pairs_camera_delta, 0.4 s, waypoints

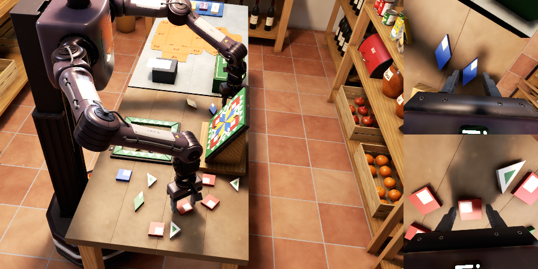R -63 244 1290, -7 74 67, -84 32 -44, 65. L 129 -126 1681, -7 73 68, 96 -13 25, 50. Base. Camera 1073, 7 -74 -67

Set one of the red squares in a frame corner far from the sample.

R: position x=+0 y=+0 z=+0 rotation rx=+0.1 ry=+0.0 rz=-0.5 grip=-23 | L: position x=+0 y=+0 z=+0 rotation rx=+0.2 ry=-0.2 rz=+0.0 | base forward=-1 left=+0 turn_left=+0.0
